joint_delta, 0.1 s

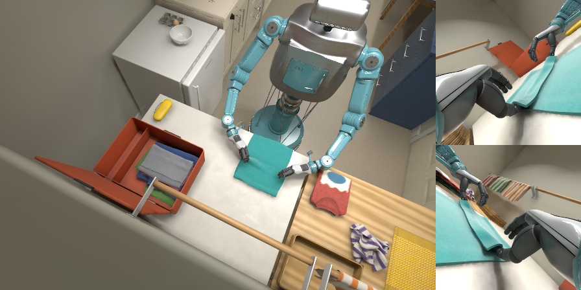R joints 38 21 -32 59 119 -33 -92, 628 -113 43, 46 51 -73, 49 54 68, 38, tips 15 21 124, 21 74 125, 4 72 125. L joints 37 19 -29 60 115 -33 -90, 626 110 42, 46 -51 -73, -49 54 -68, 41, tips 15 -19 124, 21 -75 125, 4 -76 125. Torso joints 317. Base. Camera 1129 -52 1278, -38 -17 -91, -44 90 2

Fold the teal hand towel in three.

R496503500507499502503502t500499500m500501500 L497503500506499501503498t500500500i500501501m500502501
